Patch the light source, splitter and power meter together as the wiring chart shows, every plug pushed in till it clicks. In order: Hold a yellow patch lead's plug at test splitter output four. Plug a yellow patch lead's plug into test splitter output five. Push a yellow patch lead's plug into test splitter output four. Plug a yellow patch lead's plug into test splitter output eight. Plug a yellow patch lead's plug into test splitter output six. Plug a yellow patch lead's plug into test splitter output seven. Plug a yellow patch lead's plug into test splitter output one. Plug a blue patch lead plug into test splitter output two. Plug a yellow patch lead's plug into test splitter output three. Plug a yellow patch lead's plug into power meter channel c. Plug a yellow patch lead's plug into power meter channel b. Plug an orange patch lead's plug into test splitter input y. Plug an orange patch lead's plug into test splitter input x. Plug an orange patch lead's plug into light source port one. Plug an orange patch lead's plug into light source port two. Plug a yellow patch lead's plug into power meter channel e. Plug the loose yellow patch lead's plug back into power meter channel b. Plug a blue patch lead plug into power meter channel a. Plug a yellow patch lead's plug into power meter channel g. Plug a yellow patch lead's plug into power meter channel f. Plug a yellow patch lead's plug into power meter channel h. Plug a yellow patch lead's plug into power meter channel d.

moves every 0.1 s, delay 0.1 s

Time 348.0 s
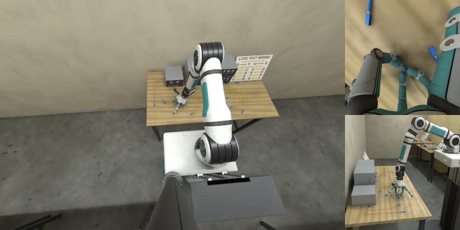C565 R508736389470595503595530489020t500482632i613463629m511514633r489515633l387464629e530580352

Rt500502499i497501503m499498499r502498499l503501503
Rt500504498i494502505m498497498r502497498l506501505
Rt500504498i494502505l506502505
Ri494502505m497497498r502498498l506502505
Rt500501499i494502505r502498499l506502505
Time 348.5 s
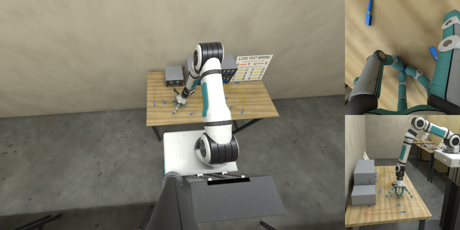C565 R508736388470595503595531489011t500488631i608465633m509511631r491511631l392465633e530580352

Rt500501499i494502505l506502505
Ri494502504r503498499l506502504
Ri494502504l506502504
Ri493502504l507502504
R501497499i493502504l507502504
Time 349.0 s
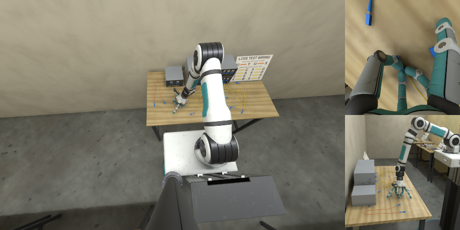C565 R508736388469595503595531489010t500488631i599468640m509510632r491510632l400468640e530580352

R501493499l506502503
R501482499t500501500i496501502m498499499r502499499l504501502
R501465499i498501501
R501465499l500499500
R501482499i501500499l499500499
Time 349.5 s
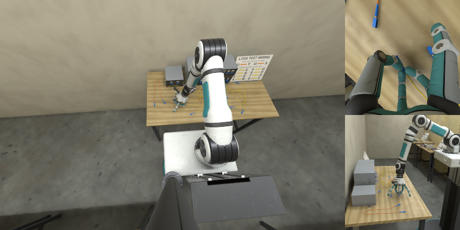C565 R508728388469595504595531489010t500488631i592470644m509510632r491510632l408470644e531573349

R501496499i503499499l497499499
Ri504498498m498499499l496499498
Ri504498497r502500499l496499498
Ri497501501l503501501
Ri495502502l505502502
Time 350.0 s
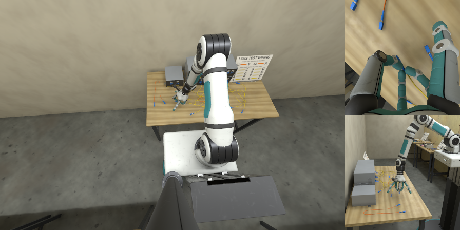C565 R508724389469595503595531489010t500488631i595469642m509510632r491510632l404469642e531570347

Ri486505506l514505507
Ri486505506r501499499l514505506
Ri486505505l514505505
Ri485505504l515505504
Ri485505504l515505504
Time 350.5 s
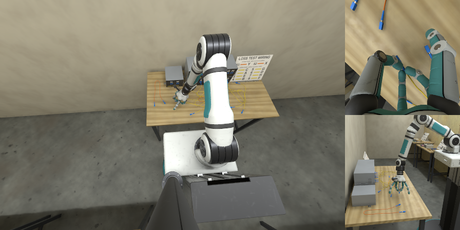C565 R508724389469595503595531489010t500488631i580474648m509510632r492510632l420474649e531570347

Ri485505503l515505503
Ri485505502l515505502
Ri485505501l515505501
hold
hold
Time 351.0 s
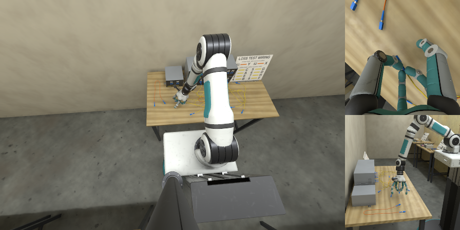C565 R508724389469595503595531489009t500489631i555482653m509510632r491510632l445482653e531570347

Ri485505499l515505499
Ri497501499l503501499
Ri485505498l515505498
Ri488504498l514504498
hold
